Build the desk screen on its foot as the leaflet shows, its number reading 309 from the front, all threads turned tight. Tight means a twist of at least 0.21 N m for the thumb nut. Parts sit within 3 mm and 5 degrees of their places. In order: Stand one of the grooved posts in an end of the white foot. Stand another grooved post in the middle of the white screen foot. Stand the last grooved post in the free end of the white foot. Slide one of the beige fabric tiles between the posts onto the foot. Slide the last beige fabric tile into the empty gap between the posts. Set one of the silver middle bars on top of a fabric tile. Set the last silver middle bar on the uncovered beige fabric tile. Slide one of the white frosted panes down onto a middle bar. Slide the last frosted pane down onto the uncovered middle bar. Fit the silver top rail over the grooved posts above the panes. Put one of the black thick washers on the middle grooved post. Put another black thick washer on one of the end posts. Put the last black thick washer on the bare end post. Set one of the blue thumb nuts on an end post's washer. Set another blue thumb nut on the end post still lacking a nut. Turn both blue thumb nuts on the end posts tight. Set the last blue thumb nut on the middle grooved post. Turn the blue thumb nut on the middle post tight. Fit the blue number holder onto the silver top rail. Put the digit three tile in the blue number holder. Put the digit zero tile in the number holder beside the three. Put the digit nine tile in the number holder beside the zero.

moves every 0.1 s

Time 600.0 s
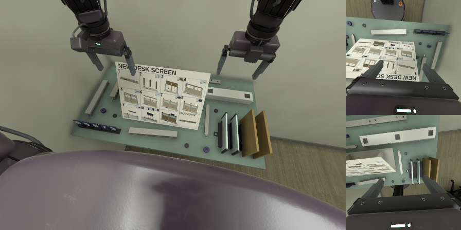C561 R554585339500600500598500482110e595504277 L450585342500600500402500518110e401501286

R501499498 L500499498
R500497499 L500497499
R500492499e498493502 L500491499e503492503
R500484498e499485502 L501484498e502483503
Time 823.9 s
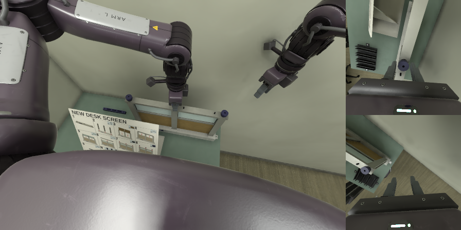C561 R587608337500600500586500551038e614521269 L502625332500600500492500600038e434529322

L498499499501442500500e502498500
L499499499500442500500e501500500
L499499499500442500500
L499500499500446500462
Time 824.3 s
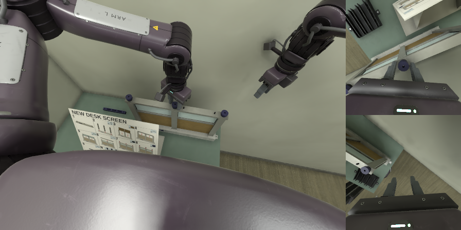C561 R587608337500600500586500551038e614521270 L502624332500600500418500557038e433529322

L498500499500466500500
hold
hold
L499499498
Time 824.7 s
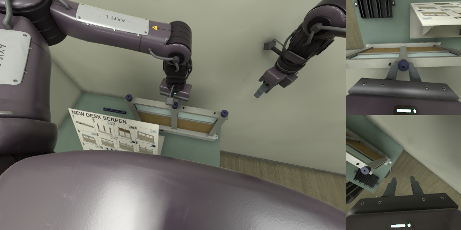C561 R587608337500600500586500551038e614521269 L502625332499600500405500530029e433532323

hold
hold
hold
L499499499500524500500e504492499
L499499499500549500500
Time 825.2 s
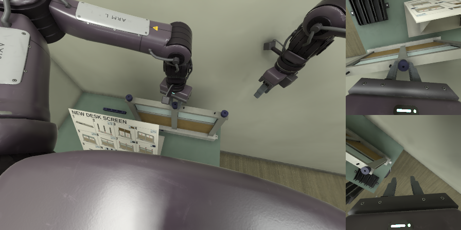C561 R587608337500600500586500551038e614521269 L502625332499600500415500553029e433531322

L499499498500557500500
L499499498500558499500e505489497
L499499499499558499500
L499499499499558500500e507487496
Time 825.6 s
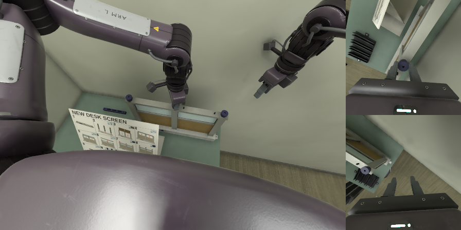C561 R587608337500600500586500551038e614521270 L502625332500600500487500599029e435525321

L499499498500558500500
L499499498500558500500e507487496
L499499499499558500500
L499499499499558500500e509487495
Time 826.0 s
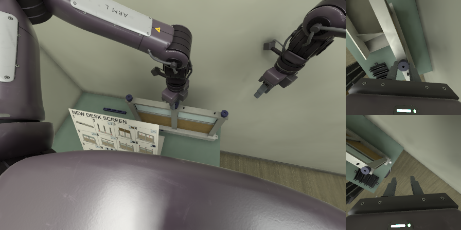C561 R587608337500600500586500551038e614521270 L502625332500600500568500573029e437519319

L499499498500558500500
L499499498500558500500
L499499499499558500500e511486494
L499499499499558500500e508493497
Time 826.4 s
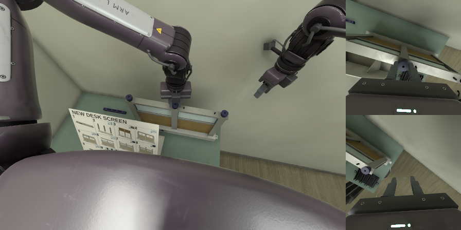C561 R587608337500600500586500551038e614521270 L502625332500600500600500504029e441513316

L499499499500558500500
L499499499500558500500e502502501
L499499499500558500500
L499499499500558500500e502501501
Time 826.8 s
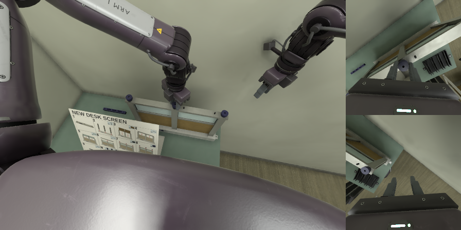C561 R587608337500600500586500551038e614521270 L502625332500600500558500418029e442512316

L499499498500558500500e501503501
L499499498500558500500e502502501
L499499499500558500500e502502501
L500499499500558500500e503500500
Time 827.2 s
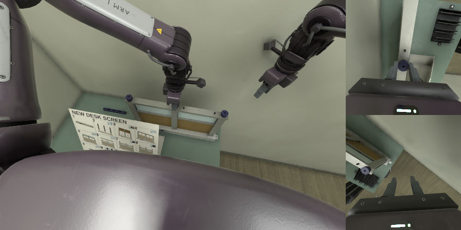C561 R587608337500600500586500551038e614521269 L502625332500600500484500401029e441512316

L499499499500558500500e502502501
L499499498500558500500
L499499498500558500500
L499499499500554500510
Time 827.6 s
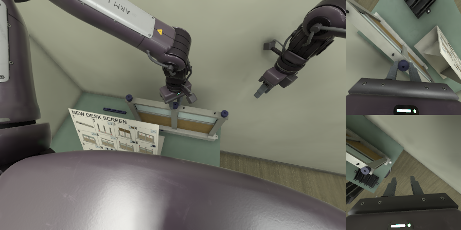C561 R587608337500600500586500551038e614521269 L502625332500600500409500458029e443510315

L499499499499534500509
hold
hold
hold
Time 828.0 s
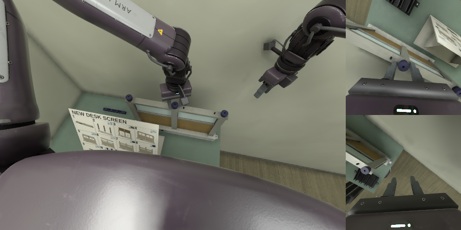C561 R587608337500600500586500551038e614521270 L502625332500600500403500477038e444508314

hold
L499500499500496500500
L499500499501476500500
L499499499501454500500
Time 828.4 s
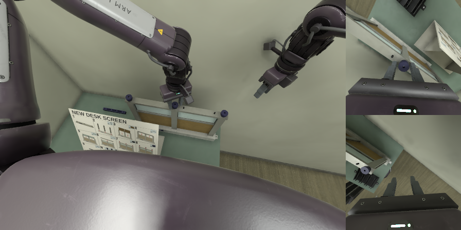C561 R587608337500600500586500551038e614521270 L502625332500600500412500453038e443509315

L498499499500443500500
L498500499500441500500
L498500499500442500500
L498500499500442500500e495514506
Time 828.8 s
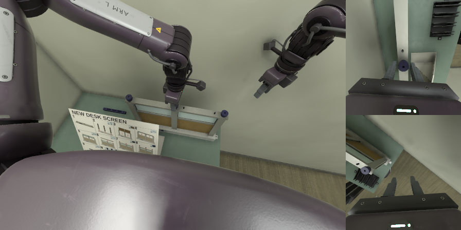C561 R587608337500600500586500551038e614521270 L502625332500600500481500402038e439516318

L499499499500442500500
L499499498501442500500
L499499499501442500500
L499500499500443500500
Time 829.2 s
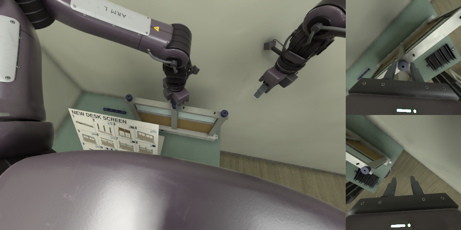C561 R587608337500600500586500551038e614521270 L502624333500600500563500423038e436522320

L499500499500442500500e498511504
L498500499500442500500
L499499499500442500500
L499499498501442500500
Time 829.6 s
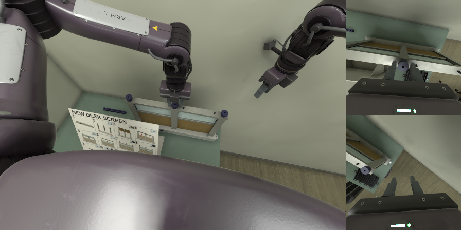C561 R587608337500600500586500551038e614521270 L502625332500600500600500500038e434528322

L498500498501442501500e502502501
L498500499500442500500e503499500
L499499499500442500500e502501501
L499499499500442500500e502501501
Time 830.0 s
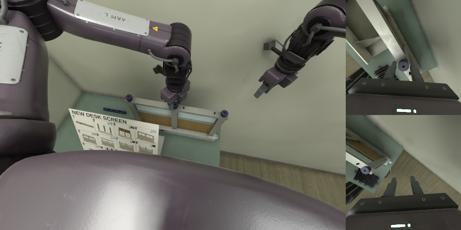C561 R587608337500600500586500551038e614521270 L502625332500600500563500578038e433529322

L499499499500442500500e502503501
L499500499500442500500e502499500
L499500499500442500500
L499499499501442500500e502499500
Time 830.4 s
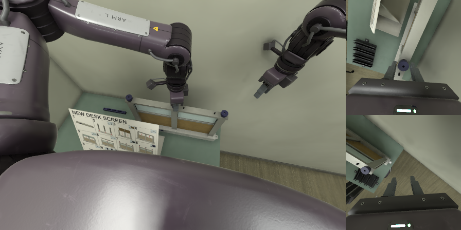C561 R587608337500600500586500551038e614521270 L502625332500600500480500598038e433530322

L498499499500441500500e502497499
L498499499500441500500
L499499499500442500500e501503501
L499500499500446500462e502501501
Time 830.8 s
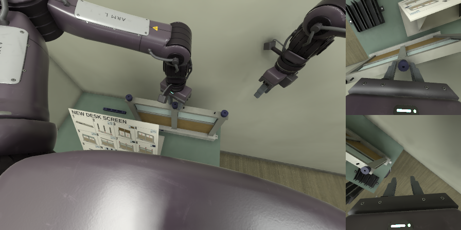C561 R587608337500600500586500551038e614521270 L502625332500600500412500547038e433529322

L499499499501467500500
L498500498500489500500
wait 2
L499500499500500500500
hold
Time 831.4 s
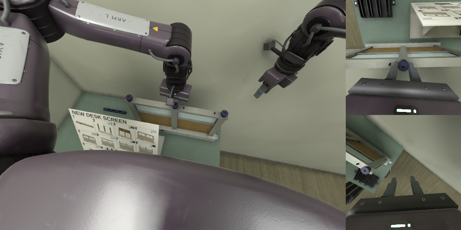C561 R587608337500600500586500551038e614521270 L502625332499600500404499529028e433530322

hold
L499500499500524500500
L499500499500549500500e505488497
L499500498500558500500
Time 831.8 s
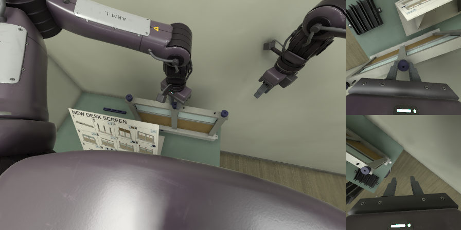C561 R587608337500600500586500551038e614521270 L502625333499600500428499569028e434527322

L499500498500558500500
L499500499499559500500e506488497
L499500499499559500500
L499500498499558500500e508487496
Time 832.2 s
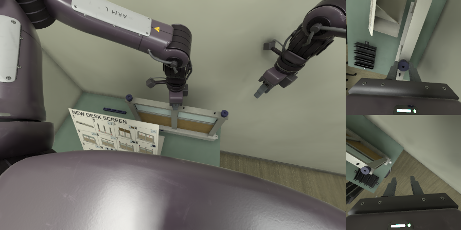C561 R587608337500600500586500551038e614521270 L502625333500600500508500600028e436522320

L499500498500558500500
L499500498500558500500
L499500499499558500500e510487494
L499500499499559500500
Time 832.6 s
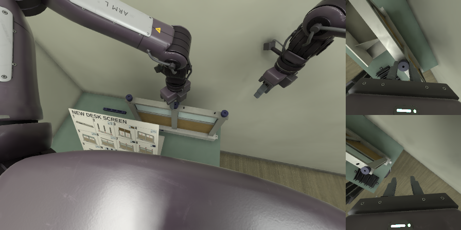C561 R587608337500600500586500551038e614521270 L502625333500600500583500556028e439516318

L499500498500559500500
L499500498500558500500e506496499
L499500499500558500500e505499500
L499500499500558500500e504501501
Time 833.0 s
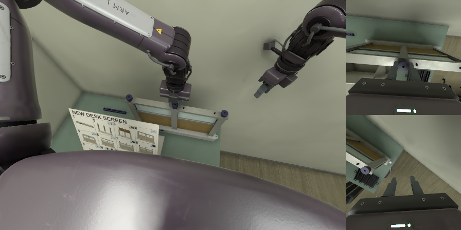C561 R587608337500600500586500551038e614521270 L502625332500600500596500471028e441512316

L499500499500558500500e502503501
L499500499500558500500e503501500
L499500499500558500500e502502501
L499500499500559500500e502501501
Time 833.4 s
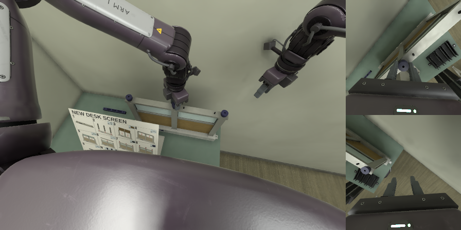C561 R587608337500600500586500551038e614521270 L502625332500600500539500408028e441512316

L499500499500559500500e502502502
L499500499500559500500e501503502
L499500499500558500500e502502501
L499500499500558500500e501502501
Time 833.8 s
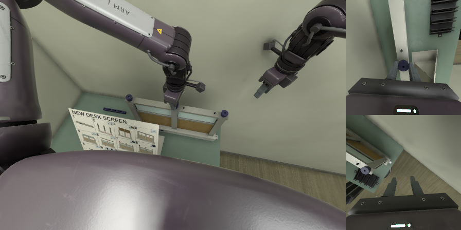C561 R587608337500600500586500551038e614521270 L502625332500600500462500407028e441512316

L499500499500558500500
L499500499500558500500
L499500498500555500510
L499499498500534500500
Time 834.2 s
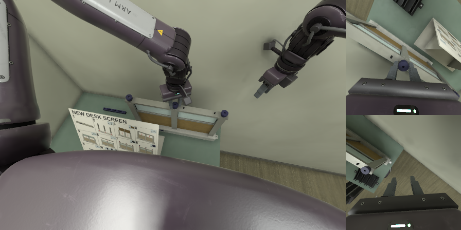C561 R587608337500600500586500551038e614521270 L502625332500600500403500474028e444509314

L499499499500512500500
hold
hold
hold
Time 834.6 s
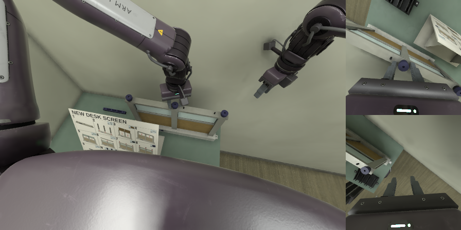C561 R587608337500600500586500551038e614521270 L502625332500600500402500479038e444508314

L499500499500495500500
L499500499500475500500
L498500499500454500500
L498499499500444500500
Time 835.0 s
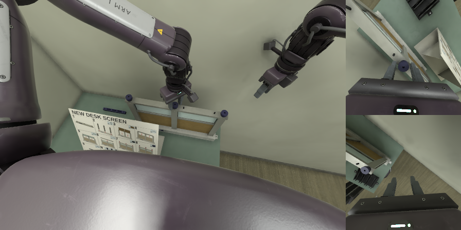C561 R587608337500600500586500551038e614521270 L502625332500600500423500436038e442511316

L498499499500442500500
L499500499500442500500
L499500499501442500500
L499499499501442500500
